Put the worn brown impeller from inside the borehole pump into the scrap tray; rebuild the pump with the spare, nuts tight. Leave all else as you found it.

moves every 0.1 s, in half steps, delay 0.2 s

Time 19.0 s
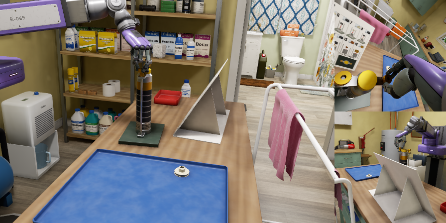C520 R480551510499600499585501447019t515530621i524565623m506563622r492528567l483530558e430505517

R497498500503388500500
R497498500504386498500t503513496i499489498r500501498
R497498500503386500500
R497498500504390501500
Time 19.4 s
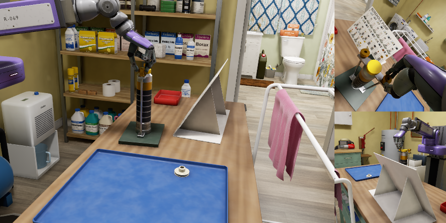C520 R480551510500600498594501533019t514530622i524565623m506564623r492528565l483531557e431505496

R494498500503402503500
R496498499503428503500
R496498499501464501500t504514495i498491498r499500498
hold
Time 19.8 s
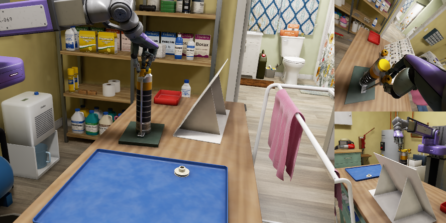C520 R480551510500600499549501587019t514529622i524563623m506564623r492529564l483531557e446504486

hold
hold
R497498497500500500500
hold
hold
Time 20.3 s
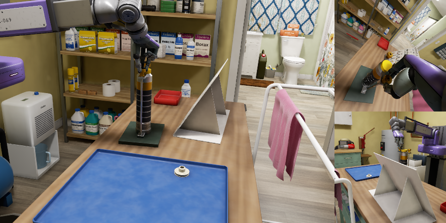C520 R480551510500600500540500592019t514529622i524563623m506563623r492529564l483531557e447504485

hold
R497498497500500500500t505515495
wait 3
R496498499500504500500t503511497i499493499m500496499r500500499
R494498497500512500500t501503500i500498500m500499500l501500500
R494500497499540501500t500499500i500501500m500501500r499500500l499500500
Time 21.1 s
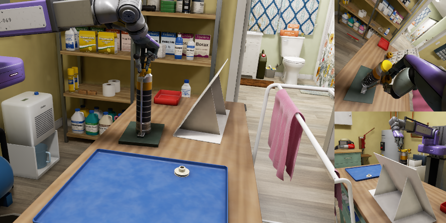C520 R480551510501600500540500592019t515529622i524563623m506563623r492529564l483531557e447504485

R496500499499570501500r499500500l499500500
R496498499500594500500i500501500m500500499r500500499l500500501
R497498497500608500500t500499500i500501500m500500499r501500500l501500500
R497498497499614499500t500497500i499503500m500502499
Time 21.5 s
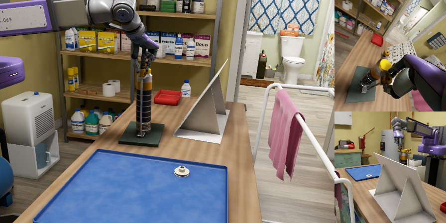C520 R480551510499600500567501574023t515528622i524565623m506566623r491529564l482531556e437505490

R499498499500616497500t500495500i499508499m500505499r500500503l501500504
R499496499498614496500t500496500i499508499m500505500r499501507l500501506
R499496499497614497500i500505499r499501505l500500506
R500496500497616497500i501500500m500501501l500501509
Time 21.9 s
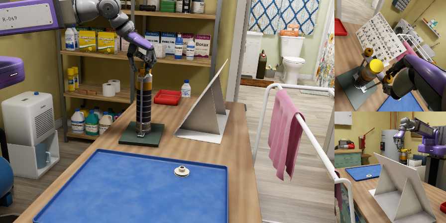C520 R480552510498600501600502505031t515524622i523570623m506570622r492529566l483531558e428505505

R501496499497616497500i500498500r500501503l500500505
R501496499497616497500r500501503
R501496499499616499500r500501503l500501502
R501496499497616500500r500501503l500501502
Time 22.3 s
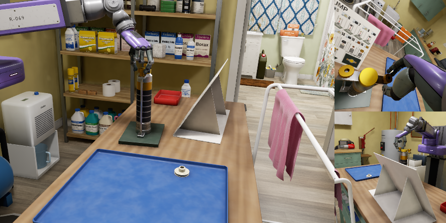C520 R479552510499600501574501432034t515523622i524572623m506572623r492530573l482531565e434505522

R501496499497612500500r500501503l500501502
R500496497497602500500l500501502
R500496497497588500500r500500502l500500503
R500496497499554501500
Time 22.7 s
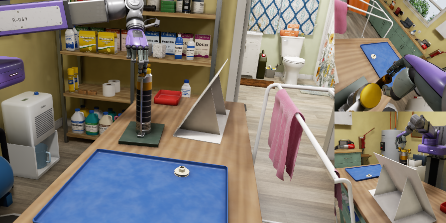C520 R480552510500600501513501401034t515523622i523572623m506572623r492531576l482532567e448504530

hold
R497498497500506500500
R499498499
hold
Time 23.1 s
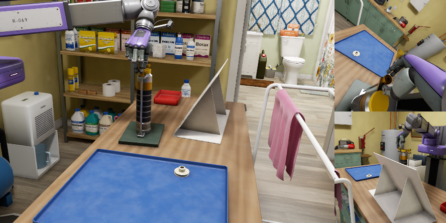C520 R480551510500600500472500404034t515523622i523572623m506572623r492531578l482532570e460504531

Rt500503500i500499500m500496499
Rt500507500i500495500m500492499
Rt500510500i500492500m500494500
Rt500504500i500491500m500496500
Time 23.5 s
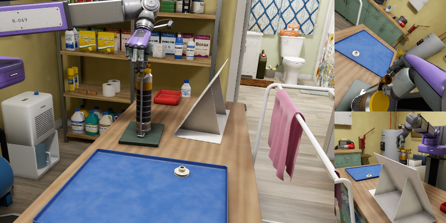C520 R480551510500600500472500404029t515526622i523570623m506569623r492531578l482532570e460504531

Rt500499500i500497500m500496500
Rt501504499i500501500m500498500
Rt501511497i500499499m500497499r500499497l501500498
Rt502517495i499495499m499495498r500499496l502499496
